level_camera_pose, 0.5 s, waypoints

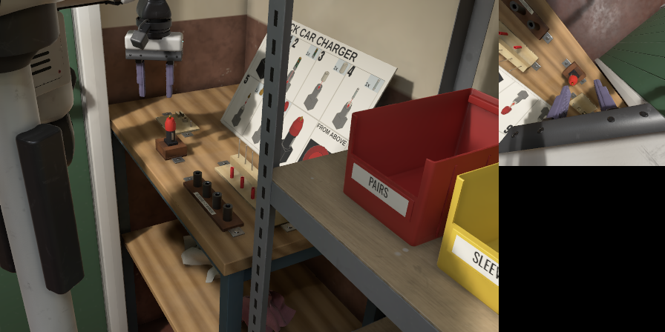R -176 440 1080, -1 100 -1, -100 -1 -5, 45. Base. Camera 1447, 2 49 87, 100 -5 0
R456610520499600499400499495045 B500500500

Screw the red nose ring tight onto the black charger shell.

R455610520499600499400499495045
